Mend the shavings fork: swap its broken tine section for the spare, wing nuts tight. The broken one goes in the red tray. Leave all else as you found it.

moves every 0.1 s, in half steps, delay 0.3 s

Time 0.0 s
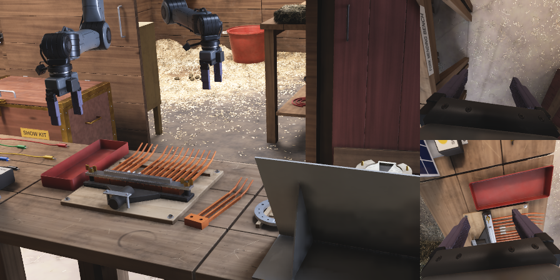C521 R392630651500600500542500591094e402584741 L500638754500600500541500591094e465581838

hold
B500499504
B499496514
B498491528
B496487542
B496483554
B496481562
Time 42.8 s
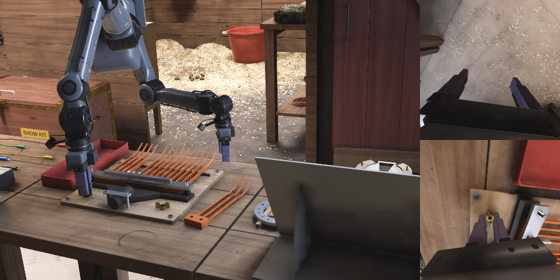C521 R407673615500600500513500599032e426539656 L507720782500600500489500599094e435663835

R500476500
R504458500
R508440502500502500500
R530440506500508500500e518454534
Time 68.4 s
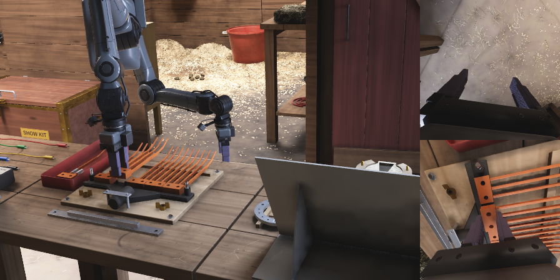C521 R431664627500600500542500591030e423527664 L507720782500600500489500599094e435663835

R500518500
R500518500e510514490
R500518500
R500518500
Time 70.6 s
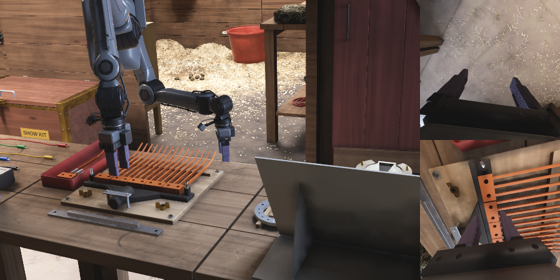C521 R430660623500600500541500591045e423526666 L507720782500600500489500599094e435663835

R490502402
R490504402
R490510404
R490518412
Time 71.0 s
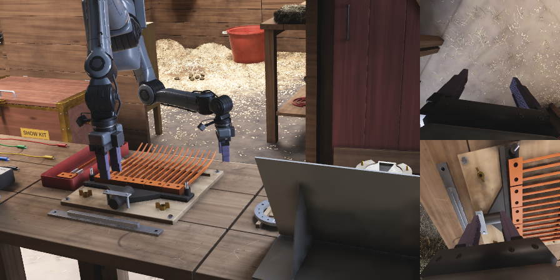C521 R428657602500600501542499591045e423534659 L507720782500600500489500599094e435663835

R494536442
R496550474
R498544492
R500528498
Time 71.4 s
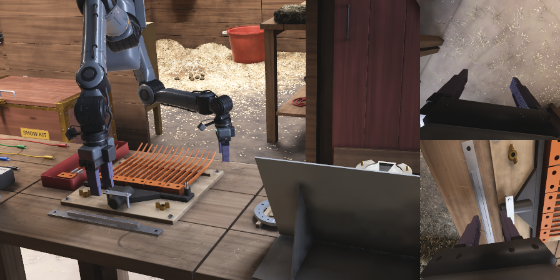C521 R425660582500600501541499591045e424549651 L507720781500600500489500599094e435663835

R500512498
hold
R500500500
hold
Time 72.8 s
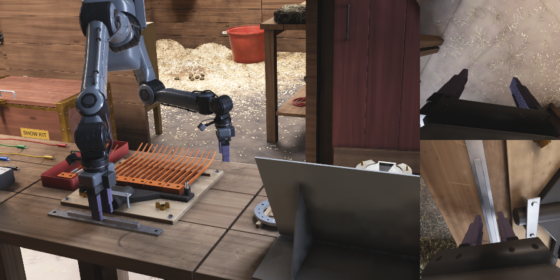C521 R425675580500600500542500591027e425560647 L507720782500600500489500599094e435663835

R500500500500500500474
hold
hold
hold
hold
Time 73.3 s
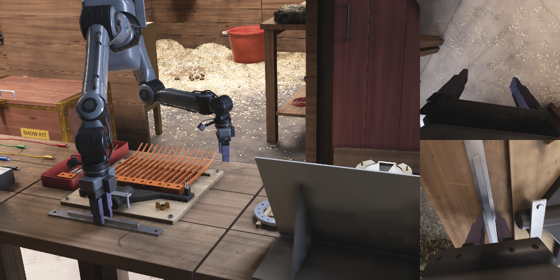C521 R425677580500600500542500591027e425560647 L507720782500600500489500599094e435663835

hold
hold
hold
hold
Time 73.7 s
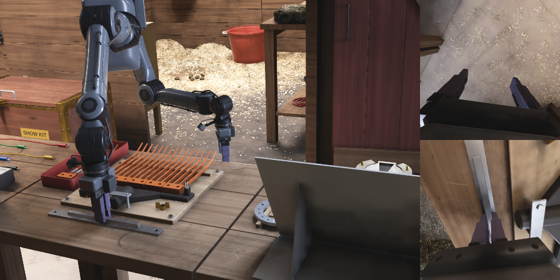C521 R425677580500600500542500591012e425560647 L507720782500600500489500599094e435663835

hold
R500486500
R500470500
R500450498
R502432500
R508422516
R518426538
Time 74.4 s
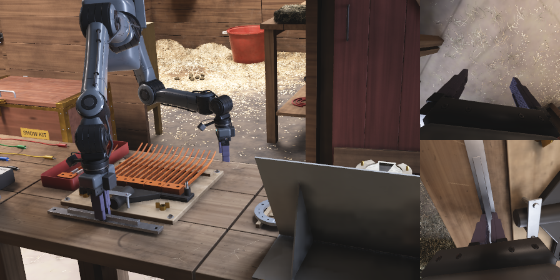C521 R425673581500600500541500591012e425556648 L507720782500600500489500599094e435663835

R528452562
R536480582
R540494590e512446534
R542498590500500500500
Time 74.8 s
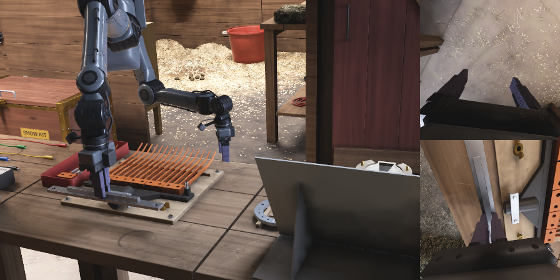C521 R428657586500600500542500591012e425540655 L507720782500600500489500599094e435663835

R542498588
R538498586
R532502572
R526506554
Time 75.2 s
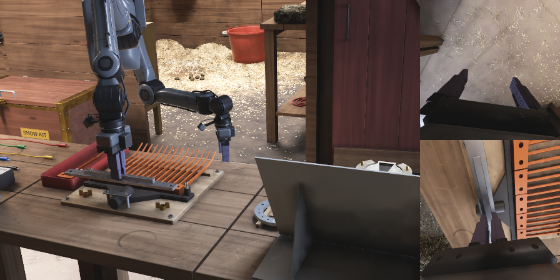C521 R437656606500600499542500591012e427529663 L507720782500600500489500599094e435663835

R514512530
R504514510
R502510502
hold
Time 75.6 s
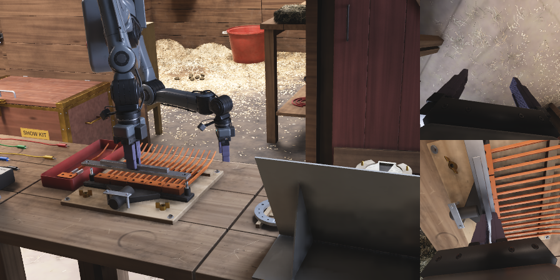C521 R443657621500600500542500591012e427526666 L507720782500600500489500599094e435663835

hold
hold
hold
R500500498
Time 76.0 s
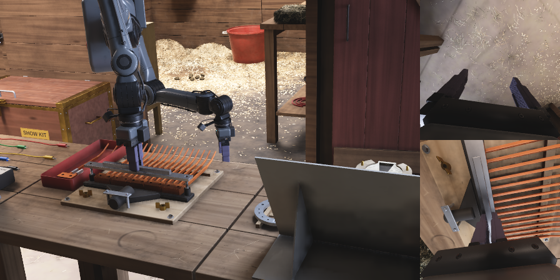C521 R444659621500600500542500591012e427527665 L507720782500600500489500599094e435663835

R500502498
R500508498
R500512498
R500514498
R500516498
R500518500
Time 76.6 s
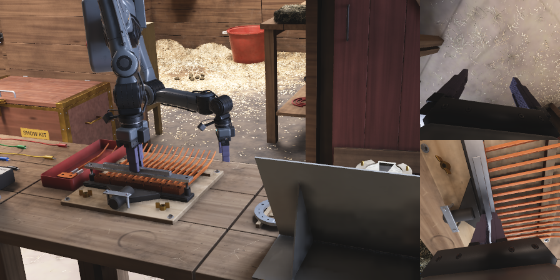C521 R444661621500600500541500591012e427528664 L507720782500600500489500599094e435663835

R500516500
R500510500
hold
hold
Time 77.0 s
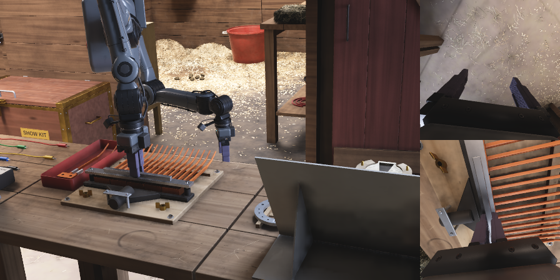C521 R444665621500600500541500591012e427531661 L507720782500600500489500599094e435663835

R500502500500500500520
hold
hold
hold
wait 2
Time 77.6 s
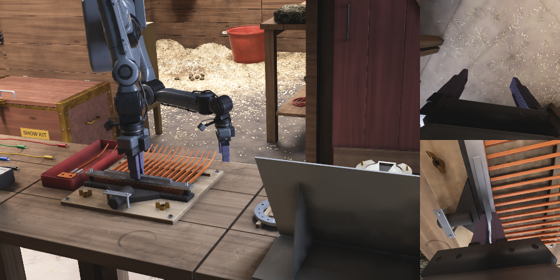C521 R444666621500600500541500591012e427531661 L507720782500600500489500599094e435663835

hold
hold
R500492500
R500476500e504482514
R506464490500498500500
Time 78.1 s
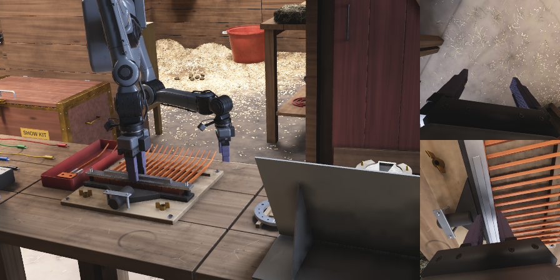C521 R444666621500600500541500591032e428532661 L507720782500600500489500599094e435663835

R518460470500492500500
R534468444500484500500
R550484422500478500500
R560496410500474500500
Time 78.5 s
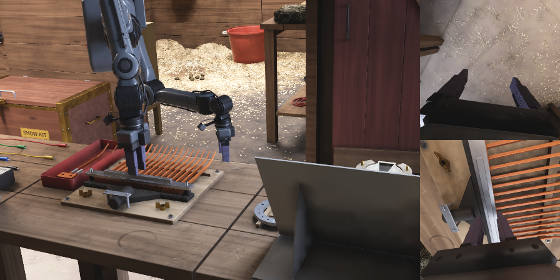C521 R446659618500600500539500592032e428528664 L507720782500600500489500599094e435663835

R560500406500474500500
R552512418500478500500
R538530438498482500500
R524538462498488500500
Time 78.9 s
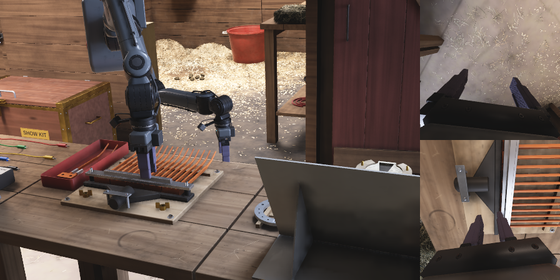C521 R458657599500600500521500598032e436537658 L507720782500600500489500599094e435663835

R510534484
R502524496e510516494
hold
hold
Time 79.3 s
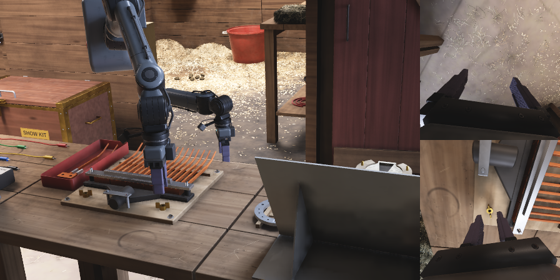C521 R463664589500600500512500599032e441548653 L507720782500600500489500599094e435663835

hold
hold
hold
R500518502500500500486
R502536502
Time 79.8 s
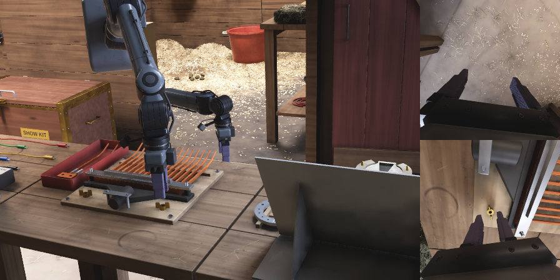C521 R463665589500600500512500599032e442549652 L507720782500600500489500599094e435663835

R500536502
R500526500
R500514498
hold
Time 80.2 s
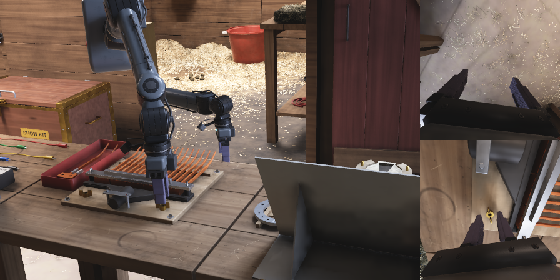C521 R463671590500600500512500599029e442553651 L507720782500600500489500599094e435663835

hold
R500500502500500500483
hold
hold
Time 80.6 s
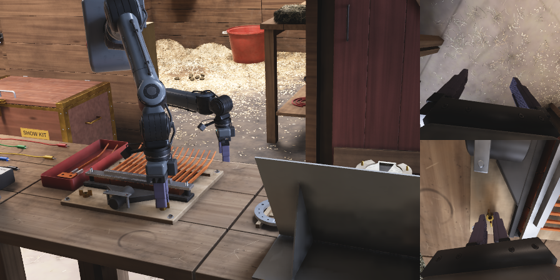C521 R463673590500600500512500599018e442554650 L507720782500600500489500599094e435663835

hold
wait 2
R500486498
R502470500
R502446502
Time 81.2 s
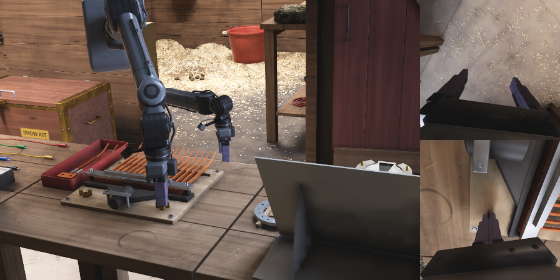C521 R463673590500600500512500599003e442554650 L507720782500600500489500599094e435663835

R508430506
R532436528
R554452552
R560474558e522464526
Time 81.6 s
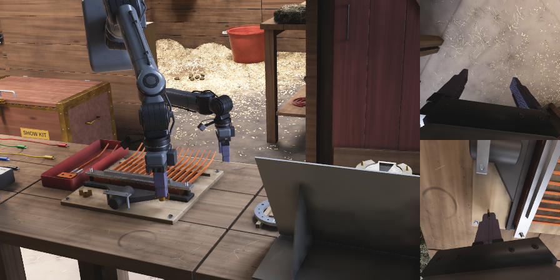C521 R464662590500600499512501599003e441546654 L507720782500600500489500599094e435663835

R554494552502502500500e522480518
R538502538
R522500522
R510500510
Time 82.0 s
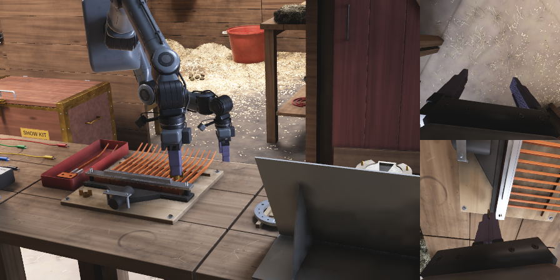C521 R476655602500600500513500599003e445538659 L507720782500600500489500599094e435663835

hold
hold
hold
hold
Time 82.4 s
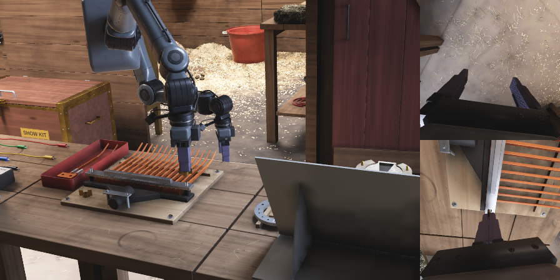C521 R479655605500600500513500599003e446537660 L507720782500600500489500599094e435663835

R500516500
R500528500
R500526500
R502518500
R500514500
R500510500
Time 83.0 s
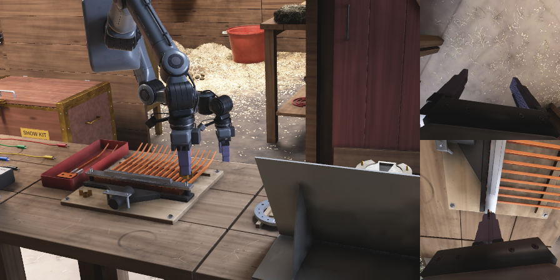C521 R479659605500600500513500599003e446540658 L507720782500600500489500599094e435663835

R500506500
hold
hold
R500502500500544500500
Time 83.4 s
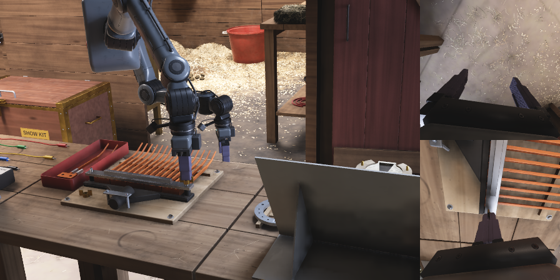C521 R480662605500600500513500599003e447542657 L507720782500600500489500599094e435663835

R500502500500590500500e474512486
R500502500500604500500
R500502500500596500537
R500502500500560500500
